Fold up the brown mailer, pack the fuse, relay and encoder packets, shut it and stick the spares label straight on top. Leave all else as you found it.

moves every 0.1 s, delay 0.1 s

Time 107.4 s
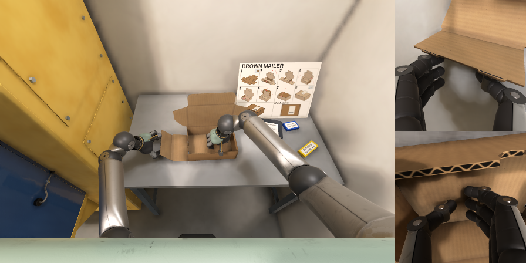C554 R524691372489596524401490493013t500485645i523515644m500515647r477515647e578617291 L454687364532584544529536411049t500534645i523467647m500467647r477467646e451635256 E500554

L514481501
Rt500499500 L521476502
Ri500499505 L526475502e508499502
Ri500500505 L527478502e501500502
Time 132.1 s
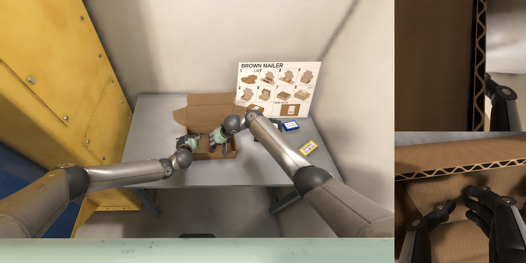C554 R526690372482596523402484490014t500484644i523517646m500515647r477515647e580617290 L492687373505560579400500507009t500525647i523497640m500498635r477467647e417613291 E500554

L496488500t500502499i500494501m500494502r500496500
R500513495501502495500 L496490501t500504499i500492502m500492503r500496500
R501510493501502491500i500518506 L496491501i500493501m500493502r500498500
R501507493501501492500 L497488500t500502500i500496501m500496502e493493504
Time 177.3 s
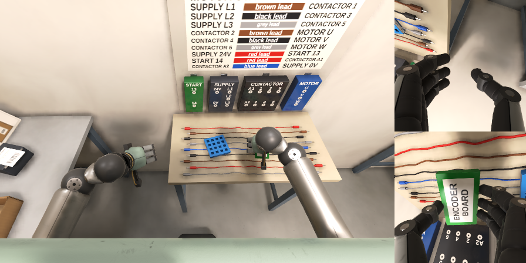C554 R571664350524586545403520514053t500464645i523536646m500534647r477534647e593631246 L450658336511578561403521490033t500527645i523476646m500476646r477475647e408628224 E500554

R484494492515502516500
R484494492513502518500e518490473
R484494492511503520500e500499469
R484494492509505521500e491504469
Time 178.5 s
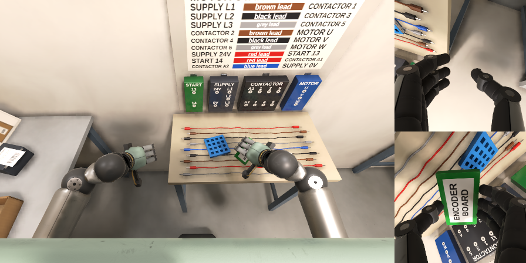C554 R554656340488578562423453544053t500464645i523536646m500534647r477534647e587632224 L450658336511578561403521490033t500527645i523476646m500476646r477475647e408628224 E500554

hold
hold
hold
hold
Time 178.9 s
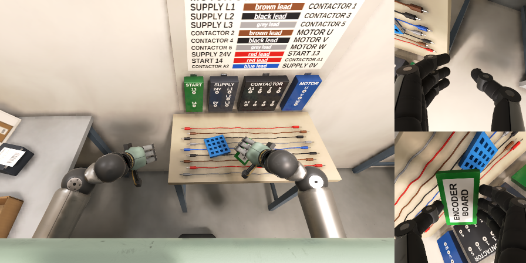C554 R554656339488578561424453545053t500464645i523536646m500534647r477534647e585633225 L450658336511578561403521490033t500527645i523476646m500476646r477475647e408628224 E500554

B500501502
B501503510
B501506521
B502510532
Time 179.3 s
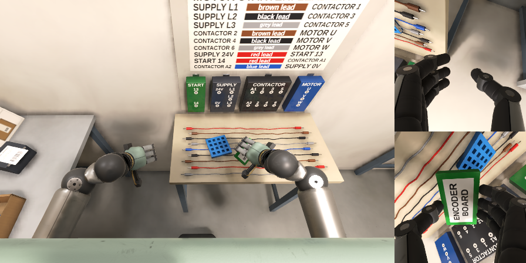C554 R553657340488578561424453545053t500464645i523536646m500534647r477534647e585633224 L449657336510578561403521490033t500527645i523476646m500476646r477475647e408628225 E500554

B502513542
B503516551
B503518559
B503520566
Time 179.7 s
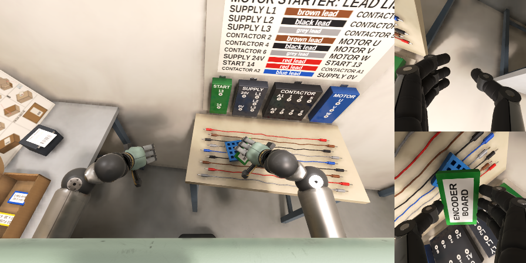C554 R554657340488578561424453545053t500464645i523536646m500534647r477534647e586633223 L450658336511578561403521490033t500527645i523476646m500476646r477475647e409628226 E500554

B503521571
B504522574
B504523578
B503524578
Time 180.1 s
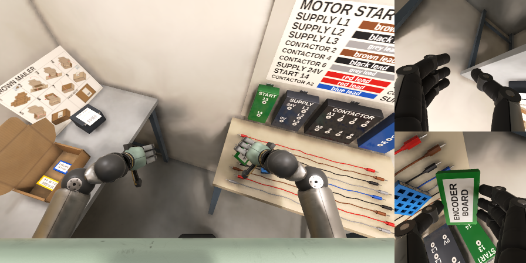C554 R554657339488578561424453545053t500464645i523536646m500534647r477534647e586633222 L450658336511578561403521490033t500527645i523476646m500476646r477475647e409628226 E500554

B503524577
B504522575
B503521570
B503519565
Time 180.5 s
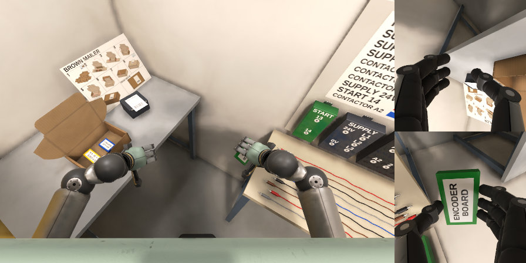C554 R554656339488578561424454545053t500464645i523536646m500534647r477534647e587633222 L450658335511578561403521490033t500527645i523476646m500476646r477475647e410628226 E500554

B503517557
R501499498500500500500 B503515550
B502513541
B502509530
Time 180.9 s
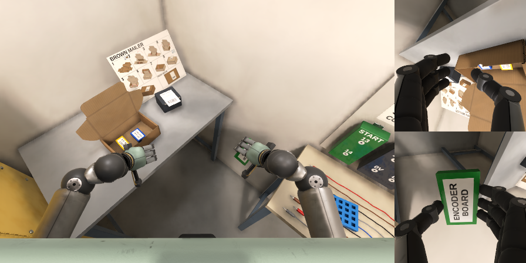C554 R554656339489578561424454545053t500464645i523536646m500534647r477534647e586633223 L450658336511578561403521490033t500527645i523476646m500476646r477475647e409628225 E500554

B501506520
B500502509
R503500499 B501499506
B504496512
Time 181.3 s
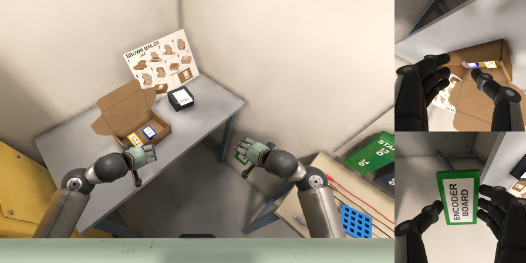C554 R554656339489578561424454545053t500464645i523536646m500534647r477534647e586633225 L450658336511578561403522490033t500527645i523476646m500476646r477475647e408628224 E500554

B508494524
B512491535
B515489544
B518486553
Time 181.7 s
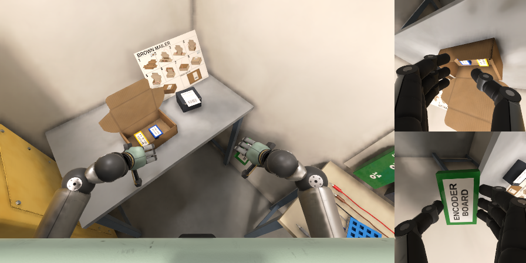C554 R554656340488578561424454545053t500464645i523536646m500534647r477534647e585633223 L450658336511578561403521490033t500527645i523476646m500476646r477475647e408628226 E500554

B520485560
B522483568
B524482572
B525482575
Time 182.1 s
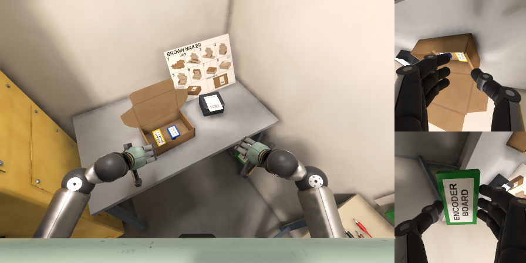C554 R554657340488578561424454545053t500464645i523536646m500534647r477534647e584633222 L450658336511578561403521490033t500527645i523476646m500476646r477475647e407628226 E500554

B526481578
B525481577
B526481576
B525482573
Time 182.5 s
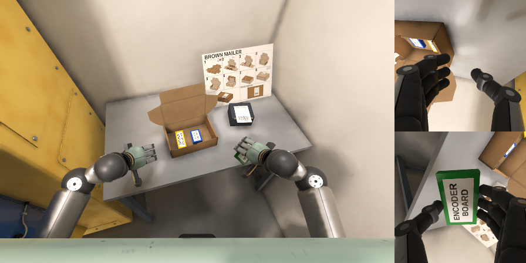C554 R554657340488578561424454545053t500464645i523536646m500534647r477534647e584633221 L450658336511578561403521490033t500527645i523476646m500476646r477475647e407628225 E500554

B523483569
B520485564
B518486557
B516488547
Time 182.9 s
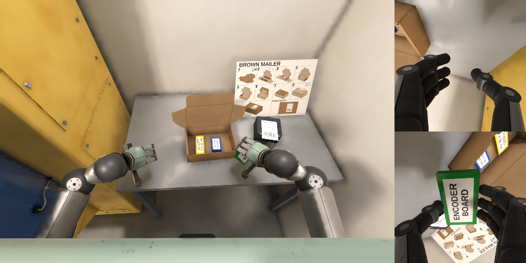C554 R554657339488578561424454545053t500464645i523536646m500534647r477534647e584633222 L450658335511579561403521490033t500527645i523476646m500476646r477475647e407628224 E500554

B513490539
B509493530
B506495519
B503498508
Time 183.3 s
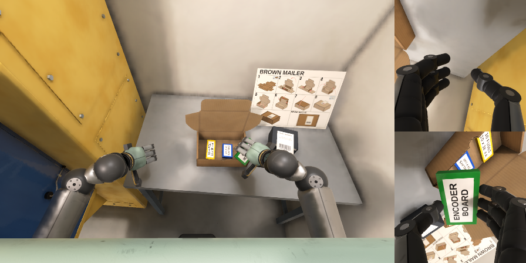C554 R554657339488578561424454545053t500464645i523536646m500534647r477534647e584633223 L450658335511579561403521490033t500527645i523476646m500476646r477475647e407628223 E500554

hold
hold
hold
hold
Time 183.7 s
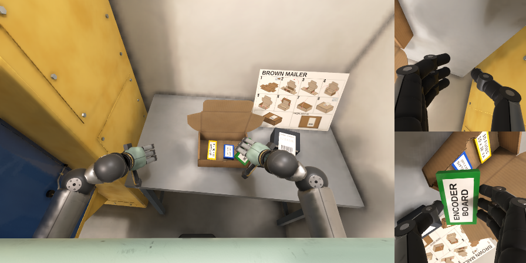C554 R554656339489578561424454545053t500464645i523536646m500534647r477534647e585633225 L450658336511578561403521490033t500527645i523476646m500476646r477475647e408628224 E500554

hold
R497501504499499497500
R492502508497498494500
R489503512496497492500
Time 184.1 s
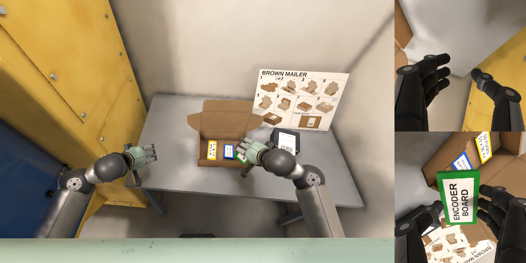C554 R553657341490579560422457545053t500464645i523536646m500534647r477534647e585633226 L450658336511578561403521490033t500527645i523476646m500476646r477475647e408628224 E500554

R487502513495495491500
R486501514494494490500
R483501514494494489500
R482501514492492487500
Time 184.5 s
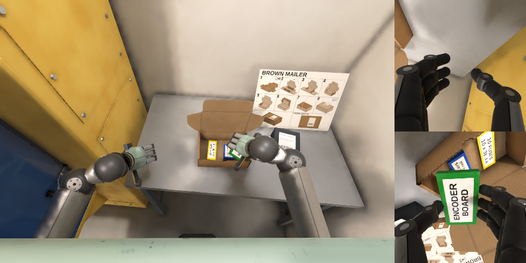C554 R547658347498585553413472541053t500464645i523536646m500534647r477534647e579635239 L450658336511578561403521490033t500527645i523476646m500476646r477475647e408628224 E500554

R483501514491491487500
R481502515491489490500
R482504515491487492500
R482506515490487494500
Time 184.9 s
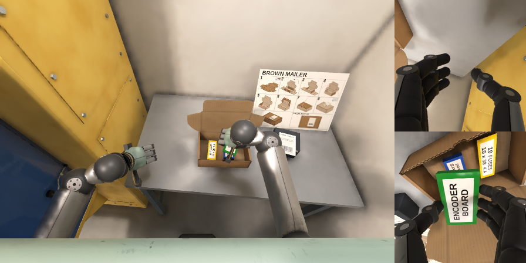C554 R539660354506591542405493529053t500464645i523536646m500534647r477534647e566635254 L450658336511578561403521490033t500527645i523476646m500476646r477475647e408628224 E500554

R483508514490486496500
R485511512488486498500
R488514509487487499500
R492521505488492499500
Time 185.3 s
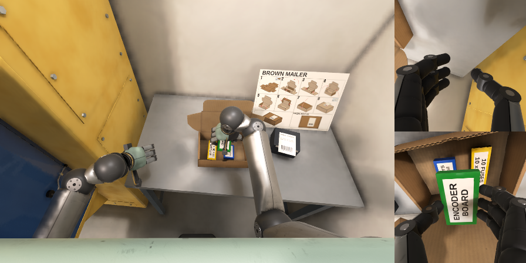C554 R532665360504596526400502509053t500464645i523536646m500534647r477534647e553632266 L450658335511578561403521490033t500527645i523476646m500476646r477475647e408628223 E500554

R499528502491498500500
R502532500493500501500
R503531500493501500500
R503525500495501500500
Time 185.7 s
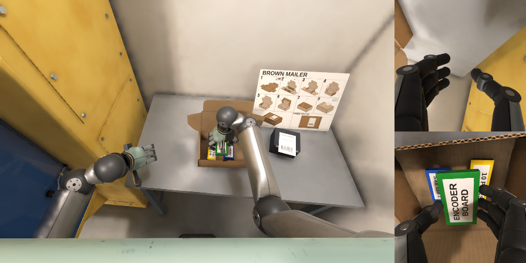C554 R530678360503599512400503504053t500464645i523536646m500534647r477534647e553629273 L450658335511578561403521490033t500527645i523476646m500476646r477475647e408628223 E500554

R502519500
R500514499
R501510499500500500500
hold
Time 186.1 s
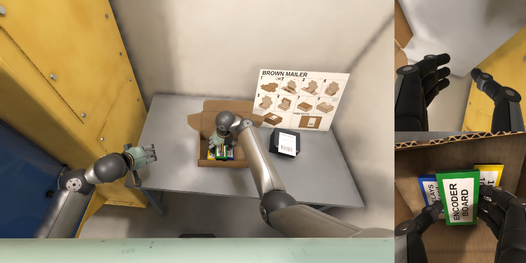C554 R530686361503600509400503504053t500464645i523536646m500534647r477534647e558627276 L450658335511578561403521490033t500527645i523476646m500476646r477475647e408628223 E500554

R501500499
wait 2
R501499499t500506499m500495499r500496499
R501498499t500499500m500500501r500499500
Ri500501500m500501500r500501500
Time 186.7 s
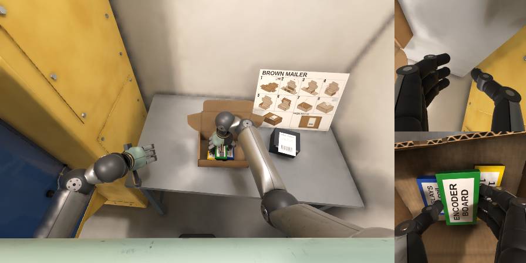C554 R530686361503600509400503504053t500464645i523536646m500534647r477534647e559627277 L450658335511578561403521490033t500527645i523476646m500476646r477475647e408628223 E500554

Rt500499500
Ri500502500m500501500r500501500
Rt500499500i500502500m500501500r500501500
Rt500495500i500506500m500505500r500505500
Rt500492500i500507501m500507500r500508500
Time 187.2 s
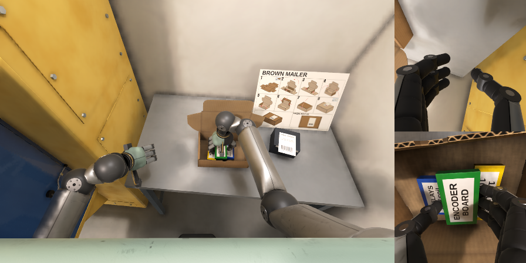C554 R530686361503600509400503504058t500462645i523538646m500537647r477536647e559627277 L450658335511578561403521490033t500527645i523476646m500476646r477475647e408628223 E500554

Rt500493500i500505501r500507500
Rt500496500r500504500
R500497499t500503500i500497500m500497499r500497500 L501500500
R500489498502500500500t500508500i500493500m500493500r500492500 L504503505499500502500
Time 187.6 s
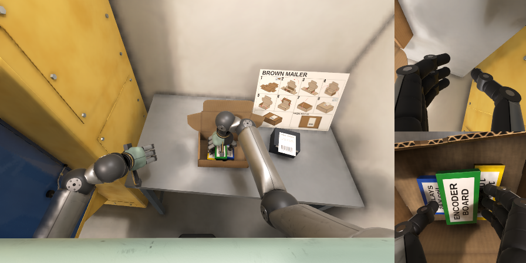C554 R530686361503600509400503504070t500456645i523544647m500543647r477543647e559627277 L450658335511578561403521490033t500527645i523476646m500476646r477475647e408628223 E500554

R500481498503500500500t500511500i500490500m500489500r500489500 L507506510498501504500
R500474498504499500500t500512500i500488500m500488500r500488500 L510505513497502506500
R500470498505499500500t500512500i500488500m500488500r500488500 L512504514497503508500
R500469497506500500500t500501500i500499500m500499500r500499500 L514502515498504509500
